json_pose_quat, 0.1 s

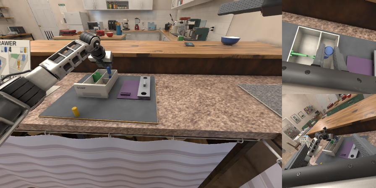R 428 -59 383, 64 76 -12, 68 -64 -36, 110. L 690 347 110, 65 9 -75, 13 -99 0, 21. Camera 126 19 343, 80 18 -57, 22 -98 0
{"right": {"position": [0.428, -0.059, 0.383], "rotation": [0.384, -0.726, -0.185, -0.540], "gripper": 0.110}, "left": {"position": [0.690, 0.347, 0.110], "rotation": [0.025, -0.934, -0.061, -0.350], "gripper": 0.021}}

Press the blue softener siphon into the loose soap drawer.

{"left": {"position": [0.690, 0.347, 0.100], "rotation": [0.022, -0.935, -0.062, -0.348], "gripper": 0.000}}
